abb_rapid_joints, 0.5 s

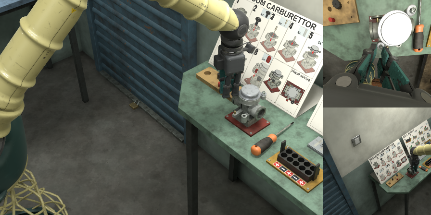R joints 142 6 5 93 -10 -51 17, 805 -229 137, 0 1 -100, -17 -99 0, 14. Torso joints 511. Camera 175 -1190 1051, 29 70 -65, 90 -42 -5
MoveAbsJ [142.3,6.1,5.4,92.6,-10.1,-50.7,16.6], vmax, fine, tool0;
g_MoveTo 13.9;
Set_torso [510.9];

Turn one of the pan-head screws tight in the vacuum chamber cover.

MoveAbsJ [142.1,3.5,3.1,92.2,-5.6,-50.5,26.7], vmax, fine, tool0;
g_MoveTo 0.0;
